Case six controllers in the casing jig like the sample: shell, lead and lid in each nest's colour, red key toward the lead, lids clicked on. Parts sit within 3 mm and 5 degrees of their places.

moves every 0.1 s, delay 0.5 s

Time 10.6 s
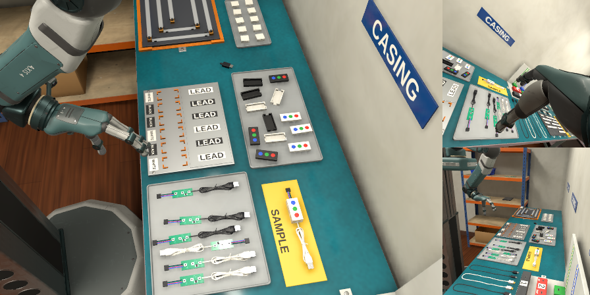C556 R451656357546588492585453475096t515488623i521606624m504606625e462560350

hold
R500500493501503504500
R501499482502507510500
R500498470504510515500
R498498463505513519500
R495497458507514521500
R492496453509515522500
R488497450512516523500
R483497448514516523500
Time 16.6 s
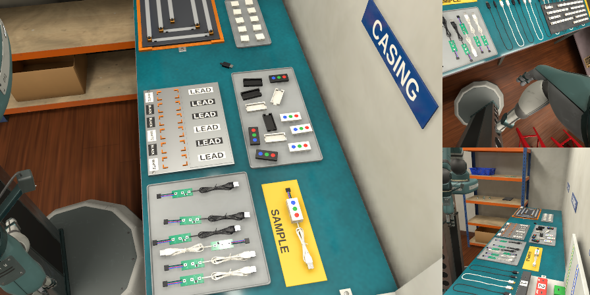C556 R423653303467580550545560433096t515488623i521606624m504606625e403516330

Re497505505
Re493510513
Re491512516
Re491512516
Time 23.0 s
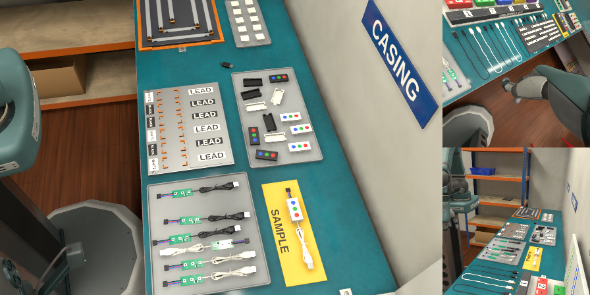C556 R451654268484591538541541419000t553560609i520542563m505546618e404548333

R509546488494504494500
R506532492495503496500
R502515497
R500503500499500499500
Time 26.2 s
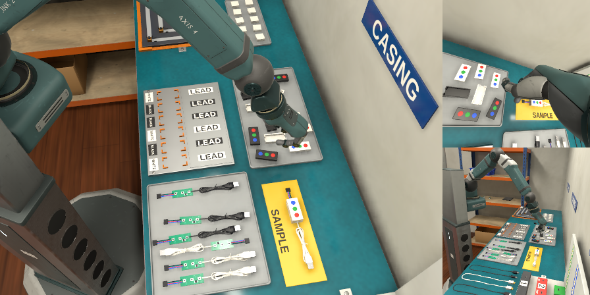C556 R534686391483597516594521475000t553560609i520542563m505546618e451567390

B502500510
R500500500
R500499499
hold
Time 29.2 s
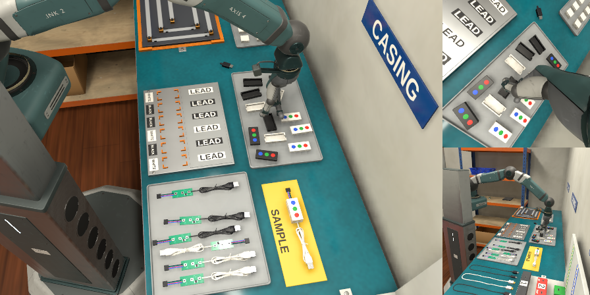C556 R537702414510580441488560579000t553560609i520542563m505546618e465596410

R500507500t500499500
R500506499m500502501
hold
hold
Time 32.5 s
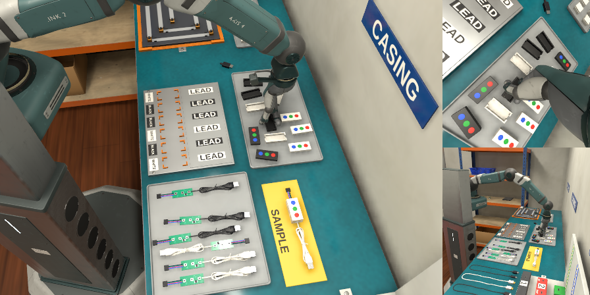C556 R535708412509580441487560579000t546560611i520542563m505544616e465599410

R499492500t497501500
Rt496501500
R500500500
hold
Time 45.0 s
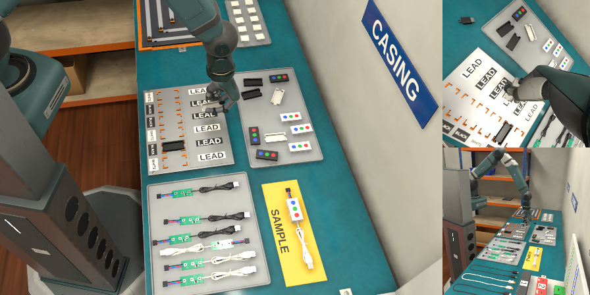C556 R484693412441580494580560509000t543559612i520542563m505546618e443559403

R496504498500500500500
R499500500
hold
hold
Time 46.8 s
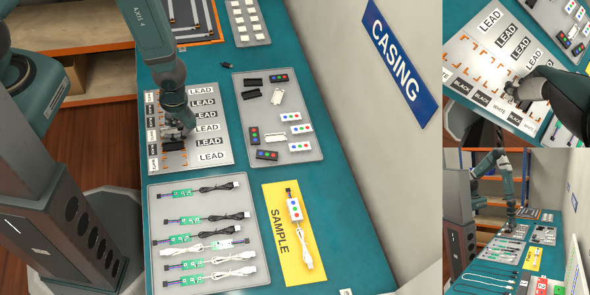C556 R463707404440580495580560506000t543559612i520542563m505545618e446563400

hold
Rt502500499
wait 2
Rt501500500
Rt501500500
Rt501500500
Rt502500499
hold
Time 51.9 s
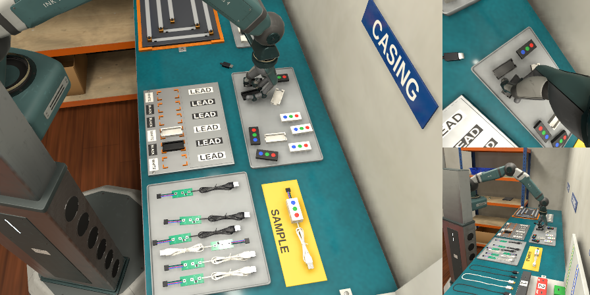C556 R517707437442580484577560521000t554557610i520542563m505546618e461591418

Rt494505500
hold
Rt494504500
Rt495502501m500502501
Rt495501501
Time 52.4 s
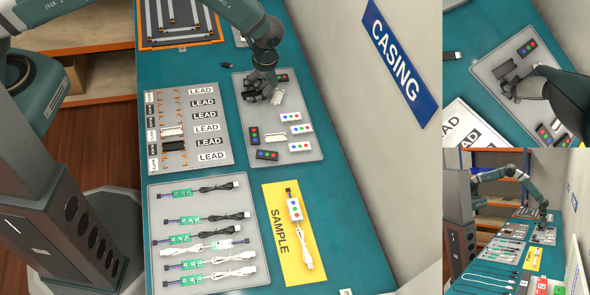C556 R518708437442580484577560522000t554556610i520542563m505544616e462592418

Rt495500501
Rt495499502
Rt495499502
Rt495500501
hold
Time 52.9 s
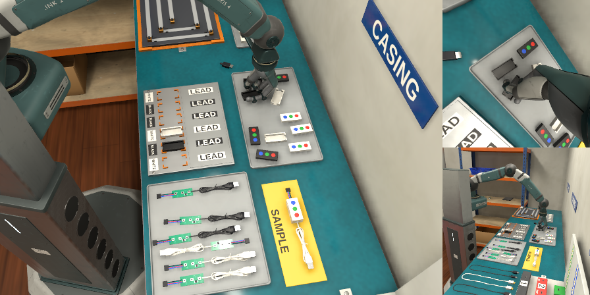C556 R518708437442580484577560522000t548560611i520542563m505544616e462592418

hold
hold
R499501499
R499500499
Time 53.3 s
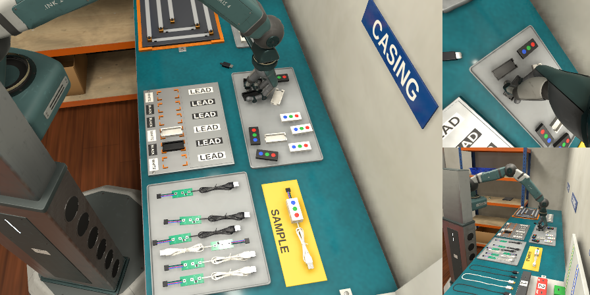C556 R518708437442580484577560522000t545559612i520542563m505544616e462592418

hold
R499499500t497500500
R499498500
R500496500t496501500
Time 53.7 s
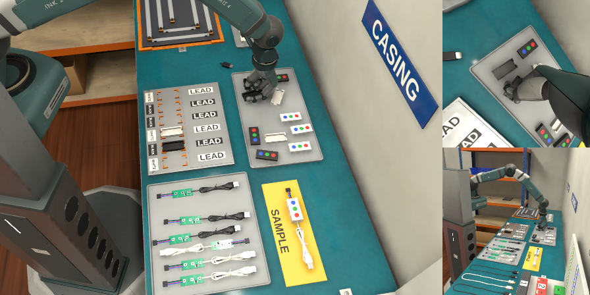C556 R518708437442580484577560522000t544559612i520542563m505544616e462592418

R500494500
R500490500
R500488500
R500492500
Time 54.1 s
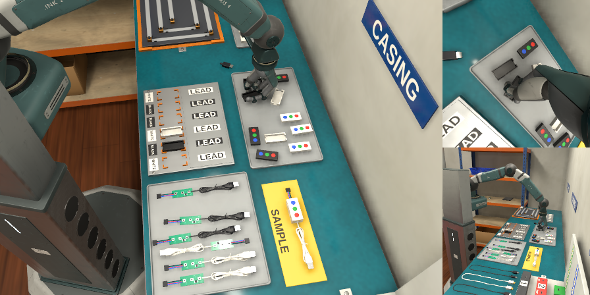C556 R518708437442580484577560521000t543559612i520542563m505545617e461591418

hold
hold
hold
R490490496500501500500t498501500
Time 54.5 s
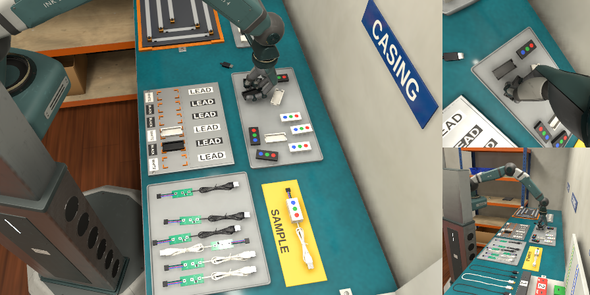C556 R518705437442580484577560521000t542559612i520542563m505546617e460589418

R478481492500503500500
R464476486500504500500
R453477482500505500500
R446486480500505500500
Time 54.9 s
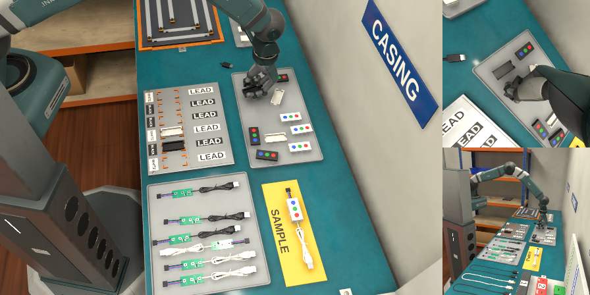C556 R518703437442580484577560521000t542559612i520542563m505546617e460588418

R442495478500505501500
R441499478500505501500
R442502478500506501500
R446511480500506501500
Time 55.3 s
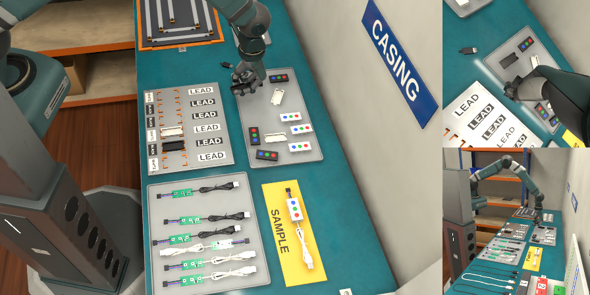C556 R503694431442580487578560517000t543559612i520542563m505546617e452572414

R452520482500505501500
R463523486500504501500
R474520490
R486512495500501500500
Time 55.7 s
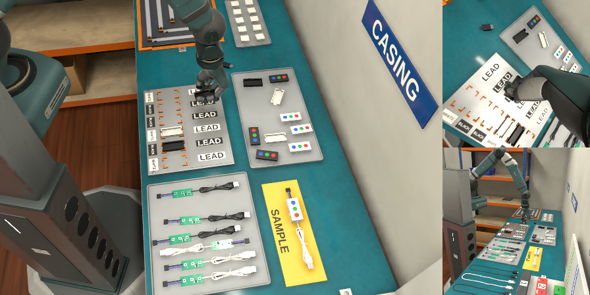C556 R478693422441580492580560511000t543559612i520542563m505546617e441559409

hold
hold
hold
hold
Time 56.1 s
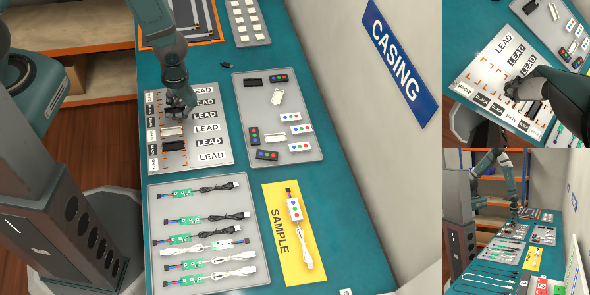C556 R461702415440580496580560506000t543559612i520542563m505546617e442559407

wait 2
R500504500
R500508500
R500508500
R500505500
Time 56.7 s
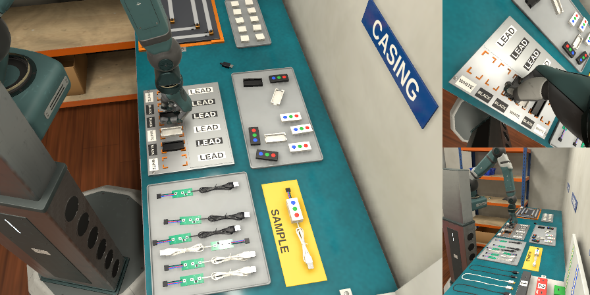C556 R460703415440580496580560505000t543559612i520542563m505546617e443560407

R500503499
R500502499
R500502500
hold
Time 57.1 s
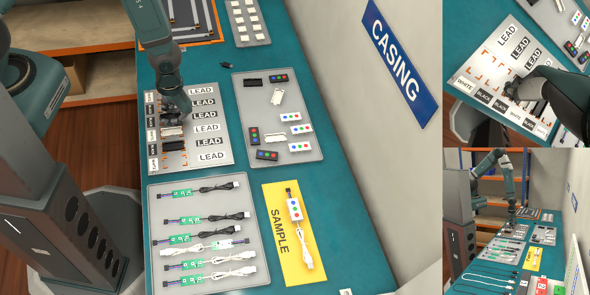C556 R460706415440580496580560505000t543559612i520542563m505546617e444562408

R500501499
hold
hold
hold
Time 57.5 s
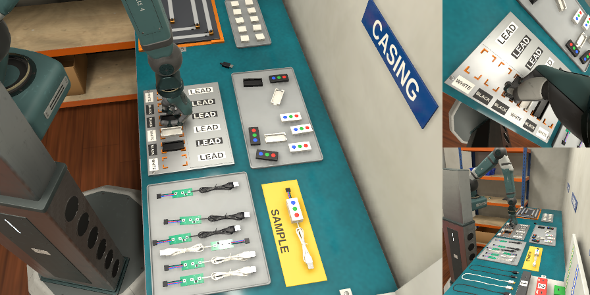C556 R460707415440580496580560506000t543559612i520542563m505545616e445562408

hold
Rt502501499
hold
hold
Rt501501499
Rt501501499
Rt502501499
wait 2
Rt501500499
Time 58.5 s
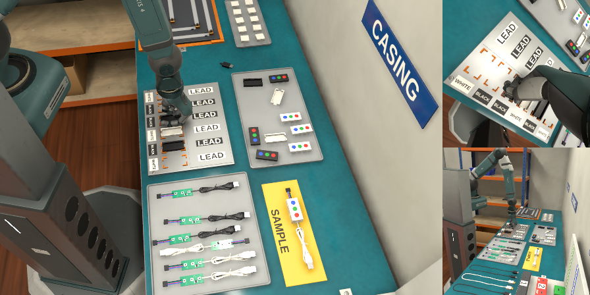C556 R460707415440580496580560506000t546559611i520542563m505544616e445562407

hold
hold
R501500499t503500499
R501498499
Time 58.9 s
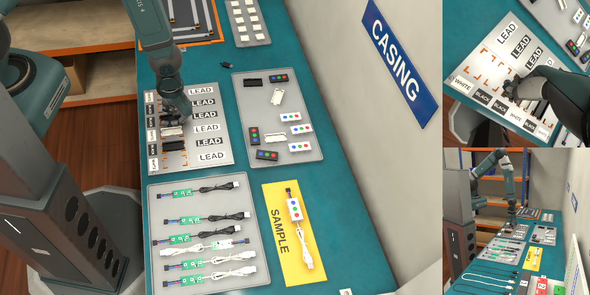C556 R460707415440580496580560505000t547560611i520542563m505544616e445563407

R501494499
R500489500
R500485500
R502483502
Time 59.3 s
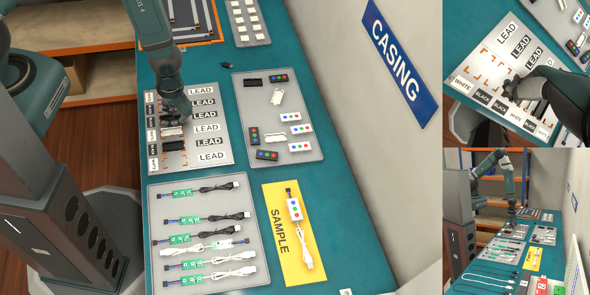C556 R460707414440580496580560505000t549560610i520542563m505544616e445563407

R515481509
R530480517500501500500
R544483525
R552489530500502501500
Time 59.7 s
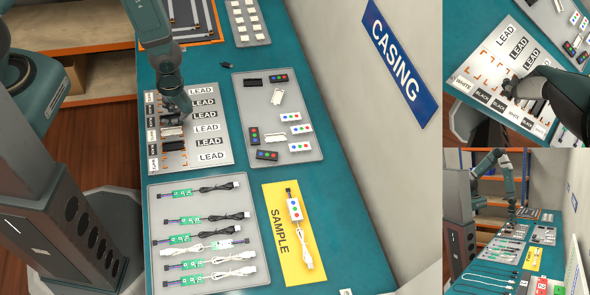C556 R460702414440580496580560505000t551560609i520542563m505545617e442559407

R556495533
R557499533500502500500
R556500533500502499500
R555502532500502499500
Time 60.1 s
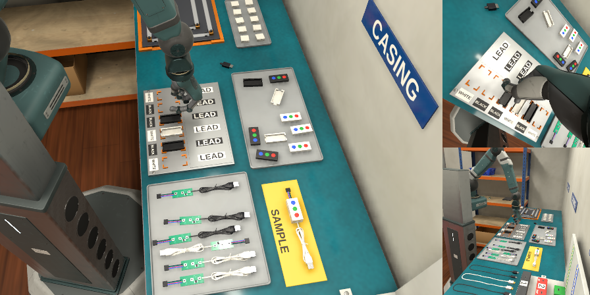C556 R472694421440580496580560505000t551560609i520542563m505545617e440557409

R553510531
R549518528500502499500
R538522522
R526521515
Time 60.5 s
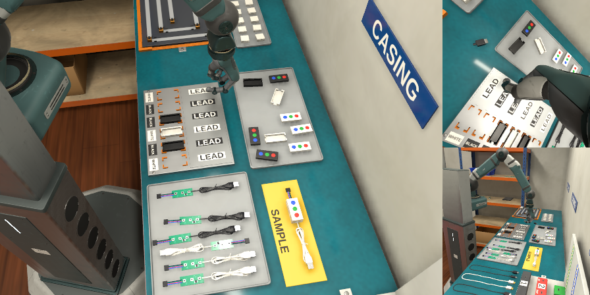C556 R497693436439579498579561502000t551560609i520542563m505545617e448568416

R513513508
hold
hold
hold
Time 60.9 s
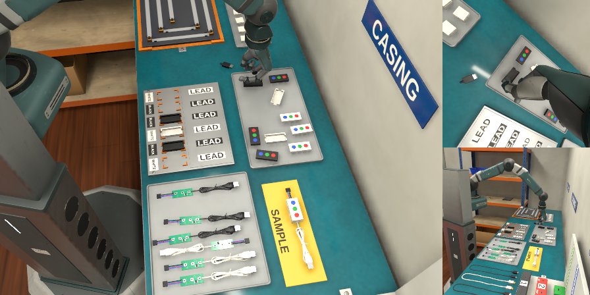C556 R517699448439579499579561500000t551560609i520542563m505545617e458587422

Rt499501501m500501501
Rt502501500
hold
hold
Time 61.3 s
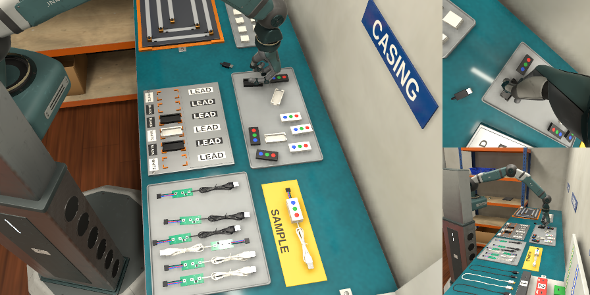C556 R520703450440580499580560501000t551560609i520542563m505545617e460592423

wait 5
R498503500t501497501
R496507499
R496511499
R498512500t500497501
R500510500t500498501
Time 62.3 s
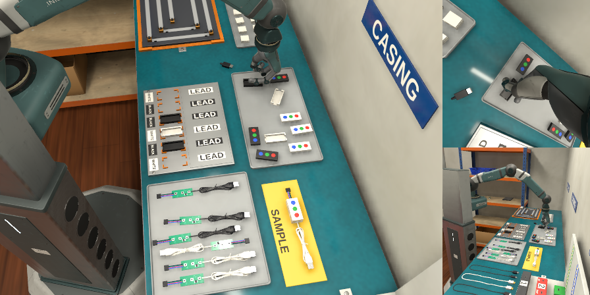C556 R520703450440580500580560501000t553561609i520542563m505546618e460592423

R500507500
R500504500
R499503500
Rm500501501
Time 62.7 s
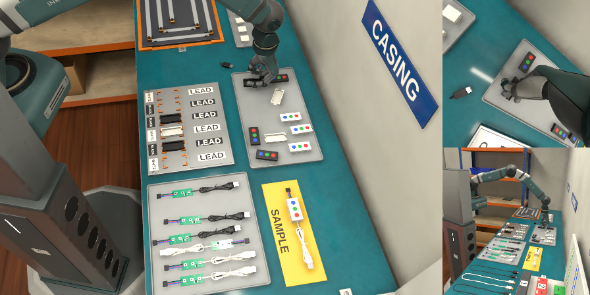C556 R519707450440580500580560501000t554558610i520542563m505546618e461594423

hold
Rt494504500
hold
Rt494504500
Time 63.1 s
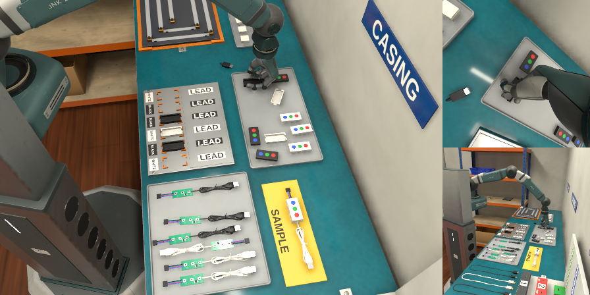C556 R519708450440580500580560501000t554556611i520542563m505544616e461595423

Rt495502500
Rt495502501
Rt495501501m500501501
Rt495501501
Rt495500501
hold
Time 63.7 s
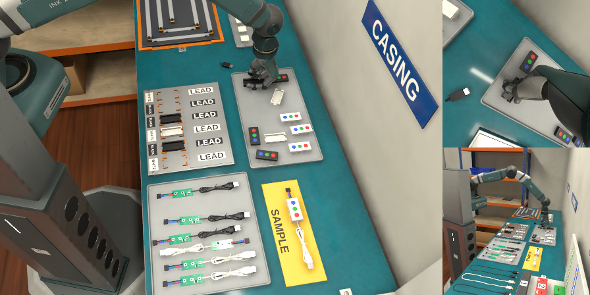C556 R519708450440580500580560501000t548559611i520542563m505544616e461595423

Rt496499501
hold
hold
R499501499
hold
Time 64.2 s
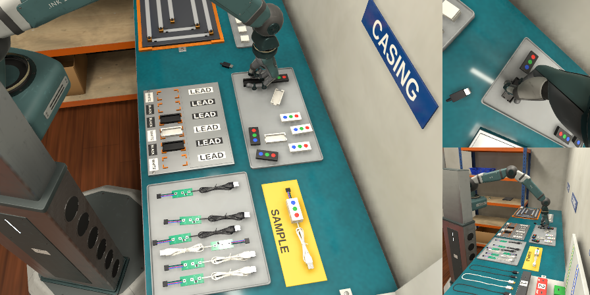C556 R519708450440580500580560501000t545560612i520542563m505544617e461595424

R499500500
hold
R499499500t496504499
R500498500t495505498
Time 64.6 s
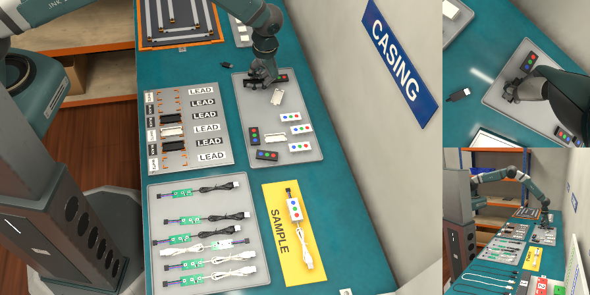C556 R519708450440580500580560501000t544559612i520542563m505544617e461595424

R500496500t495506498
R500493500t496505498
R500490500
R500488500t496502500
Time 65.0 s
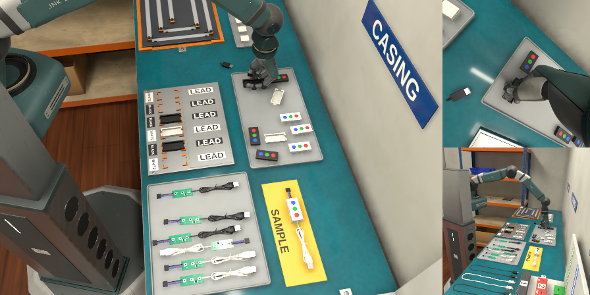C556 R519708450440580500580560501000t543558612i520542563m505544617e461595424

R500492499
hold
R500500500
hold
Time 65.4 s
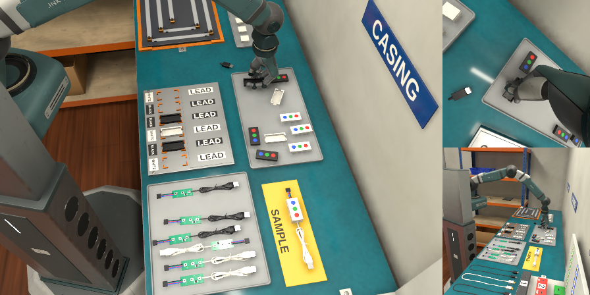C556 R519706450440580500580560501000t542562611i520542563m505545618e460593423

R498498500t496498502
R490490496500499500500t497498501
R478481492500498500500t497498501
R463476486500497500500t497498501
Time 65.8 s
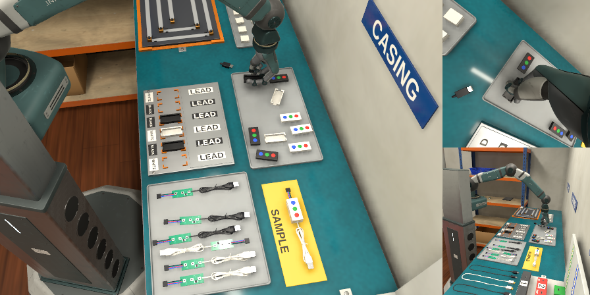C556 R519703450440580500580560501000t542562611i520542563m505545618e460592423

R451477481500497500500t498500501
R444486478500497501500
R440495477500496501500
R440500477500496501500
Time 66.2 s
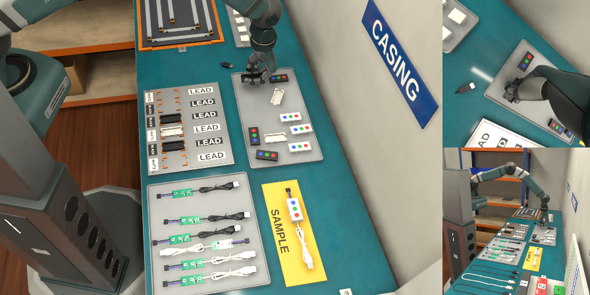C556 R514699448440580499580560502000t542560613i520542563m505545618e457585422

R440502477500496501500
R443510478500496501500
R449519481500497501500
R461523486500498501500
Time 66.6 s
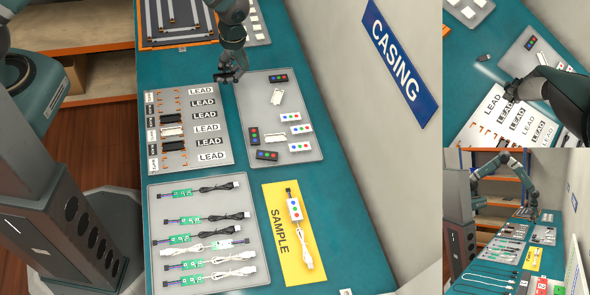C556 R491693439441580496580560506000t543559613i520542563m505545618e446566418

R474521490500498500500
R486513494
hold
hold
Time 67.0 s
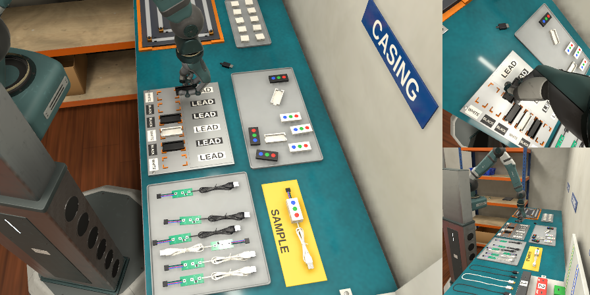C556 R467697429441580493580560510000t543559613i520542563m505545618e439558415

hold
hold
hold
hold
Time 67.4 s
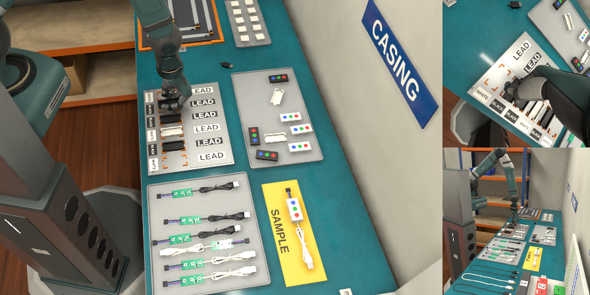C556 R460703426441580492579560512000t543559613i520542563m505545618e441560415

R501504500500505500500
R501507500500508500500
R501505500500506500500
hold
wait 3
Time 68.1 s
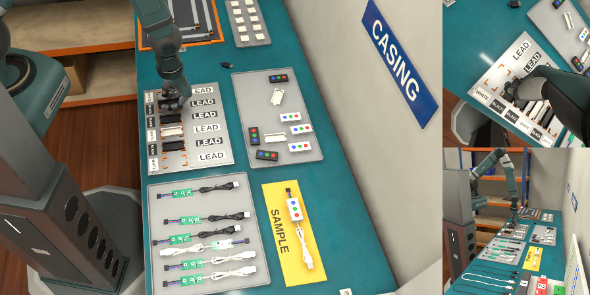C556 R460704426440580494580560508000t543559613i520542563m505545618e442561415

hold
hold
R500502500
R500504500
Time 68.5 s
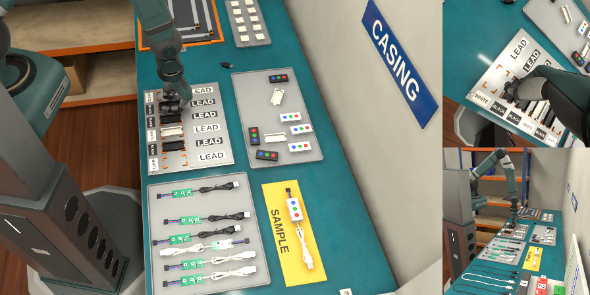C556 R460705426440580496580560505000t543559613i520542563m505545618e443562415

R500504500
R500503500
R500503500
Rm500501501
hold
R499501499
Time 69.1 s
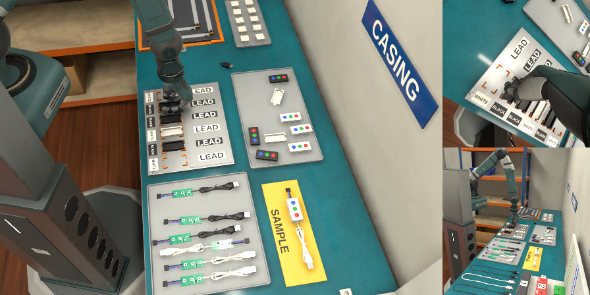C556 R460706426440580496580560505000t543559613i520542563m505544617e443562415

hold
hold
hold
Rt502502499
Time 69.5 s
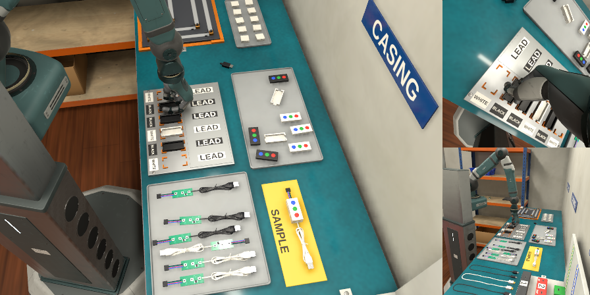C556 R460707426441580496580559505000t543558614i520542563m505544617e444563416

hold
hold
Rt502501499
hold
hold
Rt501501499
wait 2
R500500499t511501495
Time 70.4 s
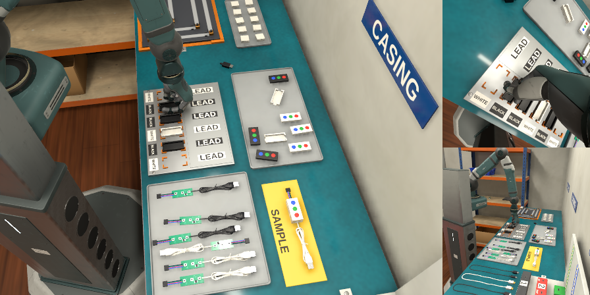C556 R460707426441580496580560505000t546559613i520542563m505544618e444563415

R501499498
R501494498t508501496
R501489499t498500501
R500485500t494500502
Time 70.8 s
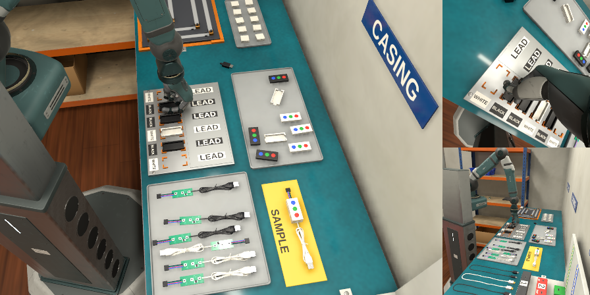C556 R460707426440580496580560505000t547559612i520542563m505544618e444563415

R502483500500502500500t494500502
R514481502500513501500t497500501
R529481504500525501500
R543484507500534500500
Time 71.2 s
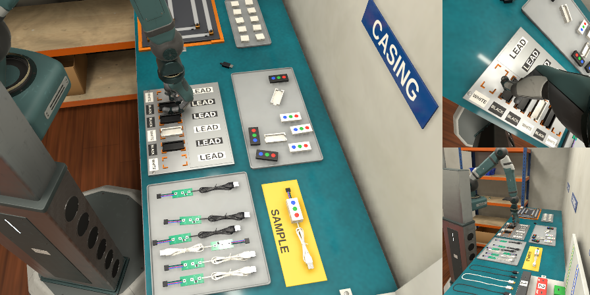C556 R460703426440580496580560505000t555560609i520542563m505545618e442561414

R551488508500540500500
R554494509500543500500
R556498510500543500500
R557500510500543500500
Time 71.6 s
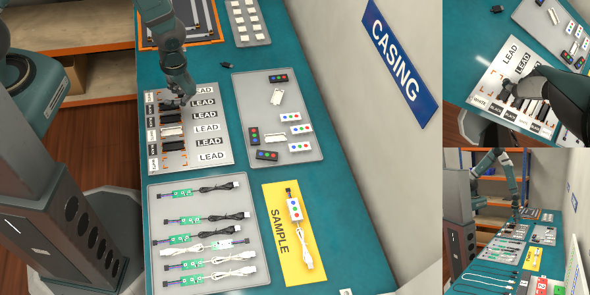C556 R467696427440580508579560490000t551560610i520542563m505545618e438557412

R558500510500543499500
R558501510500543499500
R558503510500543499500
R555511510500542500500
